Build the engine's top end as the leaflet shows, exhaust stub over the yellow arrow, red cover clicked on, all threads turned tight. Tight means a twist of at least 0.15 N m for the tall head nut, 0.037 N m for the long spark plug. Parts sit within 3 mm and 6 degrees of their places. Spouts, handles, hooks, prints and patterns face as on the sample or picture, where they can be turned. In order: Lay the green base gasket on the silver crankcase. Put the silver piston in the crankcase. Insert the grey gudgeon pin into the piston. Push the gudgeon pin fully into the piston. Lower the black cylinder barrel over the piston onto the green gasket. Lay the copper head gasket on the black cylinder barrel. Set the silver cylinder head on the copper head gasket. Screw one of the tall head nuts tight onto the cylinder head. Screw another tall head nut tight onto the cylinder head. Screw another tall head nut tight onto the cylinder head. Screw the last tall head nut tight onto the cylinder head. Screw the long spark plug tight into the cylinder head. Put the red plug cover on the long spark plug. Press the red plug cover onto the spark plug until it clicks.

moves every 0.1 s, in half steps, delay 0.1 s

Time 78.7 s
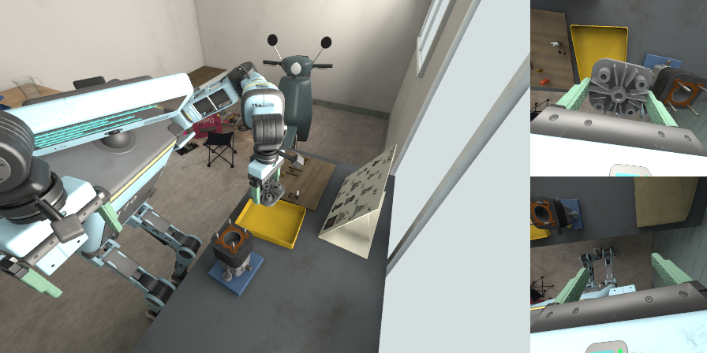C542 R429590300501600500469500405110e363553265 L500627374500600500446500416093e484573449

L451482406500498500500e490492411
L454492401500498500500e484492407
L464504408500498500500e482500410
L474512417e482508420
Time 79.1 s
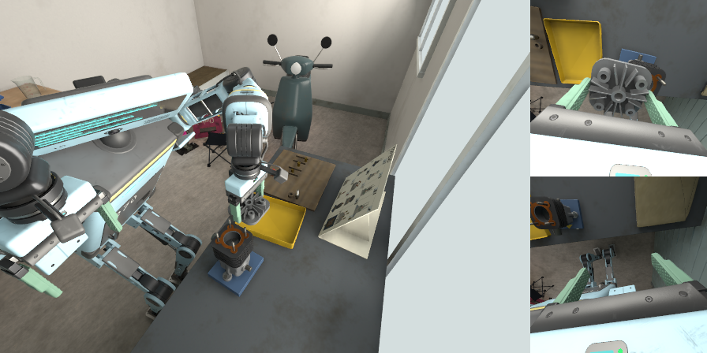C542 R429590300501600500469500405110e363552265 L489623354500600500447500415093e482572430

L486514439498498499500e486510442
L493512464e492508466
L499504484e497506486
Le498500496
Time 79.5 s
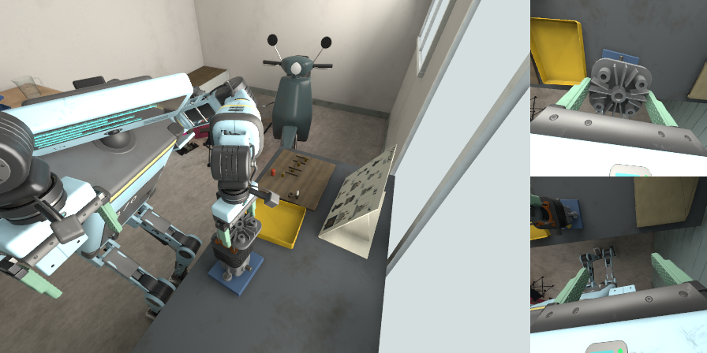C542 R429590300500600500469500405110e363553265 L485626340500600500448500414093e479574417

hold
hold
L490500508
L481504514
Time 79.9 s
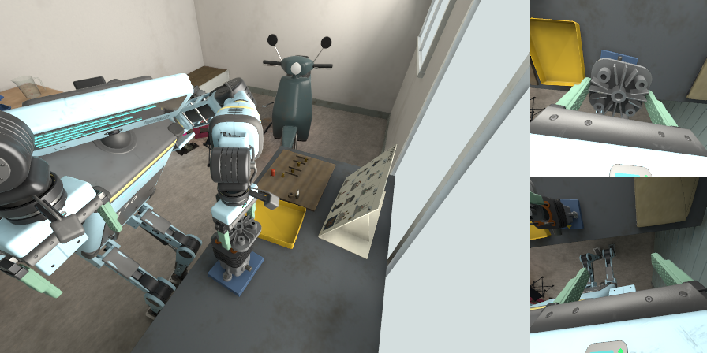C542 R429590300501600500469500405110e363553265 L485626339501600500448500414093e479574417

L472506517
L469508517501500503500
L479510513
L491512506
